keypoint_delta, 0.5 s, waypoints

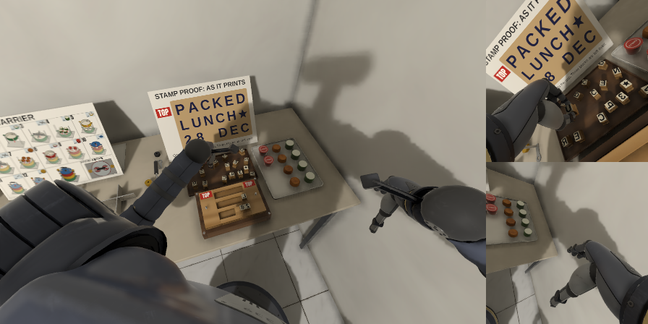R 328 448 208, 0 100 0, 49 0 87, 96, tips 15 -12 123, 21 106 124, 4 106 125, -13 107 122, -28 104 102. L -124 610 467, 0 100 2, 14 2 -99, 5, tips 15 -32 124, 16 -60 126, 7 -44 71, -10 -40 63, -21 -39 57. Base. Head 29 52. Camera 709, 0 79 61, 100 0 0

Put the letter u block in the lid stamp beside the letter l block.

R500500500 L586480385495500524491497513t501489497i502512497m500500495r500499495l500499496 B500500500
